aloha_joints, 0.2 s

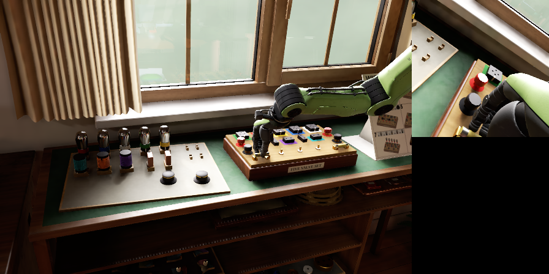R joints 1 36 98 -100 93, 400 -463 80, 1 2 -100, -7 -100 -2, 6, tips 14 35 124, 24 55 125, 6 57 125, -10 41 60. Torso joints 778. Base. Camera 867 383 569, -29 -86 -43, -95 31 3
[0.019, 0.621, 1.705, -1.750, 1.621, 0.06, 0.014, 0.035, 0.124, 0.024, 0.055, 0.125, 0.006, 0.057, 0.125, -0.010, 0.041, 0.060, 0.778, 0.000, 0.000, 0.000]

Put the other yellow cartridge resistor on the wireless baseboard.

[0.021, 0.617, 1.696, -1.744, 1.619, 0.00, 0.015, 0.042, 0.122, 0.023, 0.051, 0.123, 0.006, 0.054, 0.124, -0.010, 0.041, 0.060, 0.778, 0.000, 0.000, 0.000]
